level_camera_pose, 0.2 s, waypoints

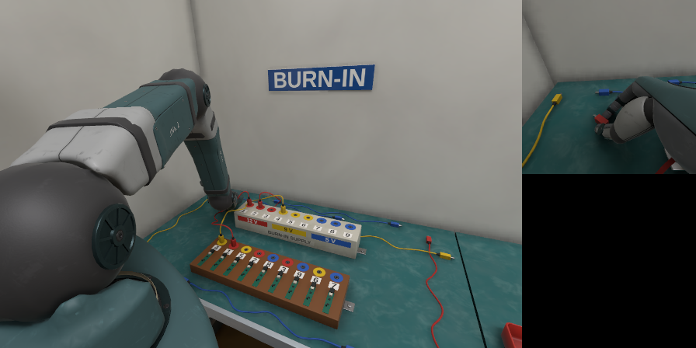R -164 494 864, -48 72 51, 72 -1 69, 4, tips 16 33 124, 16 61 126, 7 44 74. Base. Camera 508, -2 39 92, 100 6 0
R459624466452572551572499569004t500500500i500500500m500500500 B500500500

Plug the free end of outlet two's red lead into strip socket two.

R458624466452572550572500569000t500502500i501494499
